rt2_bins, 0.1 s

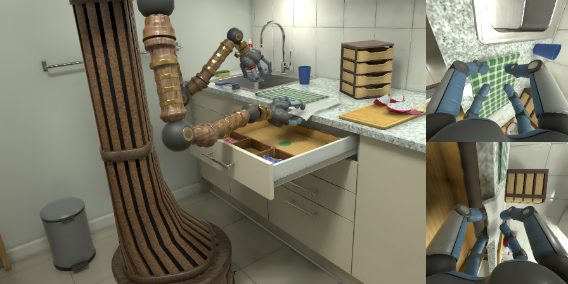R 658 11 919, 89 42 -17, 41 -59 70, 30, tips 0 -28 177, 23 0 175, 0 22 175, -22 0 176. L 589 407 1013, 52 24 -82, 23 89 40, 55, tips 0 37 179, 37 0 179, 0 -38 179, -38 0 179. Base. Camera 108 -1552 1413, 9 93 -35, 99 -12 -8

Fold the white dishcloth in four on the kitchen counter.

0 128 128 128 128 128 128 207 128 128 128 129 128 129 128 129 129 128 128 128 128 128 128 128 128 128 183 128 128 128 128 128 128 128 128 128 128 128 128 128 128 128
